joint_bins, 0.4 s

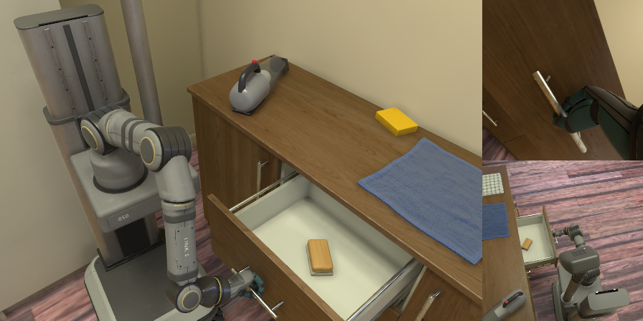R joints -16 67 -21 92 -80 -75 12, 495 160 667, 25 40 -88, -8 92 39, 0, tips 13 35 104, 19 41 104, 4 40 103. Torso joints 456. Camera 900 -141 1534, -64 41 -65, 55 84 -1

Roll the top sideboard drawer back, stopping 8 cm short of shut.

104 124 139 129 147 150 133 1 130 133 124 128 125 126 128 127 127 127
